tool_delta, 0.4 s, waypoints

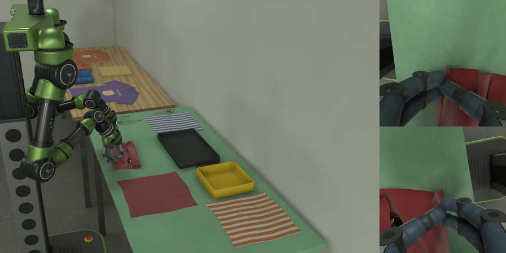R -333 969 1662, 0 100 -1, -97 0 -23, 0, tips 0 -5 142, 12 6 144, -12 5 145. L -394 969 1890, 0 100 0, 95 0 31, 0, tips 0 5 142, 12 -7 145, -12 -7 144. Base. Camera 1014, 1 43 90, 100 -3 0

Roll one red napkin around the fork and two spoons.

R501479469500499506500t500507497i500494497m500492497 L500518469499500497500t500492496i500508497m500507497 B500500500
